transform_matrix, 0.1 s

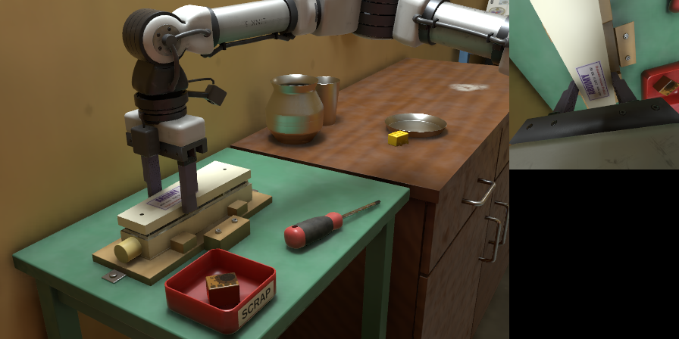R 748 270 847, 0 0 -100, -100 7 0, 60. Base. Camera 243 770 1179, 54 -75 -39, -82 -57 -3
matrix: -0.070 -0.998 -0.004 0.748 -0.998 0.070 -0.003 0.270 0.003 0.003 -1.000 0.847; gripper: 0.060
base: 0.000 0.000 0.000

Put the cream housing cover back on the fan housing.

matrix: -0.069 -0.998 -0.003 0.748 -0.998 0.069 -0.003 0.270 0.004 0.003 -1.000 0.841; gripper: 0.050
